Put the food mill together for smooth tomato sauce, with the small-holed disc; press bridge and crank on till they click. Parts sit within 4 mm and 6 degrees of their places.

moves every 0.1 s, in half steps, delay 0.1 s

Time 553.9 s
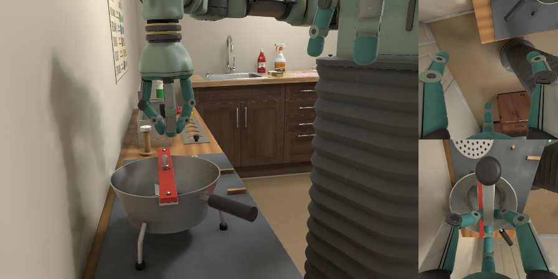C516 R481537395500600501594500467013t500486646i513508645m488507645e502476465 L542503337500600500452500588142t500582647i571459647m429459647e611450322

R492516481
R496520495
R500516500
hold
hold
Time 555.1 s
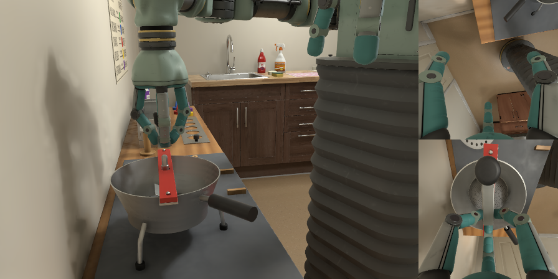C516 R480540390500600500594500467013t500485646i514508646m488507645e505478457 L542502337500600500452500588142t500582647i571459647m429459647e611450322

hold
hold
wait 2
R503506503503500500500
R501514502506500501500
R501518502508500501500
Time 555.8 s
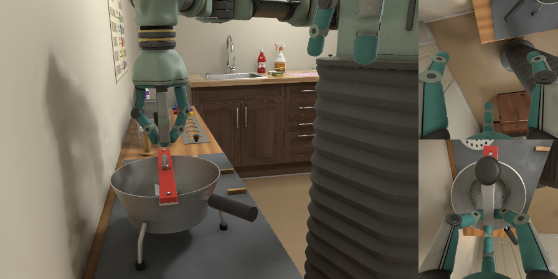C516 R479540391500600500594500467013t500485646i514508646m488507645e505478457 L542502337500600500452500588142t500582647i571459647m429459647e611450322

R501516502508500501500
hold
hold
hold
hold
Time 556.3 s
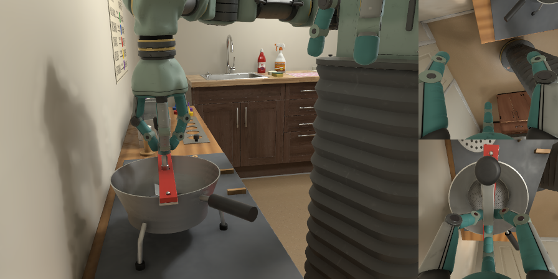C516 R479543390499600505594502467013t500485646i514508646m488507645e507479453 L542502337500600500452500588142t500582647i571459647m429459647e611450322

R504498505
R504500505501502502500
R504506505
R504512505
R502518506
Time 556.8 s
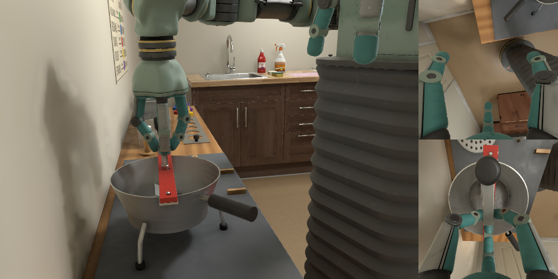C516 R479544391499600505594503467013t500485646i514508646m488507645e507479453 L542502337500600500452500588142t500582647i571459647m429459647e611450322

R501520504
R501518504
R501514504
R504508505
R504504505
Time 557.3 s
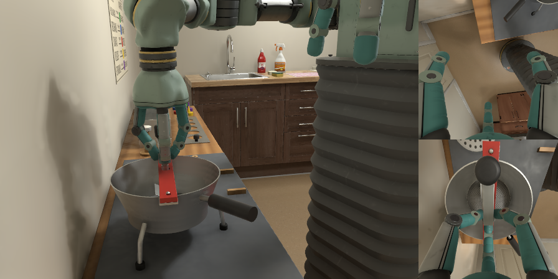C516 R479548391499600506594503466013t500485646i514508646m488507645e507482453 L542502337500600500452500588142t500582647i571459647m429459647e611450322

Ri480486486m518487488
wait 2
R501506504t500520489i477485483m521486485
R501514504t500522487i474484481m524485483
R504522505t500525485i471482477m527483479
R504530505t500527482i468480473m530481475
